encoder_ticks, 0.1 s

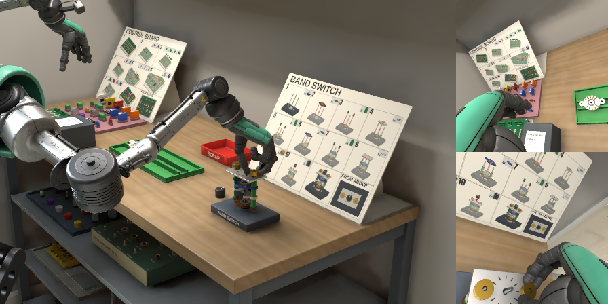R joints -45 60 77 106 55 -84 38, 319 -671 974, -1 1 -100, 56 -83 -1, 14, tips 17 34 124, 23 62 125, 6 63 125, -10 40 62, -21 39 56. L joints 121 13 -81 90 -105 95 -105, 506 -67 1128, 0 0 -100, -100 0 0, 96, tips 15 12 123, 21 -106 124, 4 -106 125, -13 -107 122, -28 -104 102. Torso joints 212. Base. Camera -989 -1151 1525, 87 36 -34, 39 -92 1
1532,2731,2929,3251,2670,1094,2478,14,17,34,124,23,62,125,6,63,125,-10,40,62,-21,39,56,3422,2194,1127,3071,851,3132,856,96,15,12,123,21,-106,124,4,-106,125,-13,-107,122,-28,-104,102,212,0,0,2048

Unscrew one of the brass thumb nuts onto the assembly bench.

1562,2710,2952,3164,2877,1164,2053,0,15,44,120,23,57,123,6,57,122,-10,41,59,-20,39,55,3422,2194,1126,3070,850,3132,855,96,15,12,123,21,-106,124,4,-106,125,-13,-107,122,-28,-104,102,212,0,0,2048
